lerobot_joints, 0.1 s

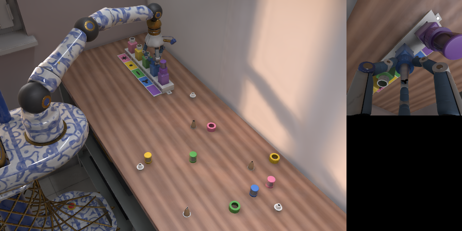R joints -34 66 -48 46 44 82 166, 658 192 116, -1 1 -100, -96 -27 1, 34, tips 0 -24 146, 21 14 146, -21 13 146. Torso joints 577. Base. Camera -40 -1085 1110, 39 62 -69, 85 -53 1
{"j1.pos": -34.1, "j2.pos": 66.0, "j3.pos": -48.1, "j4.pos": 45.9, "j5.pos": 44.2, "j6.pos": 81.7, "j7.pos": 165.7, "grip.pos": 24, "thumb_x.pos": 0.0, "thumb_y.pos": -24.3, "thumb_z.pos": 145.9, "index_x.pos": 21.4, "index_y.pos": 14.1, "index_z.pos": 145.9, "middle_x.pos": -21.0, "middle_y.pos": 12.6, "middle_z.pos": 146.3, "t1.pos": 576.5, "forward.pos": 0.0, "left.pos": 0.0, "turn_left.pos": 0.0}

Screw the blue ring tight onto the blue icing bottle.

{"j1.pos": -34.2, "j2.pos": 66.1, "j3.pos": -48.6, "j4.pos": 46.0, "j5.pos": 44.8, "j6.pos": 81.7, "j7.pos": 171.5, "grip.pos": 25, "thumb_x.pos": 0.0, "thumb_y.pos": -25.6, "thumb_z.pos": 145.8, "index_x.pos": 22.4, "index_y.pos": 14.1, "index_z.pos": 145.9, "middle_x.pos": -21.4, "middle_y.pos": 12.2, "middle_z.pos": 146.1, "t1.pos": 576.5, "forward.pos": 0.0, "left.pos": 0.0, "turn_left.pos": 0.0}
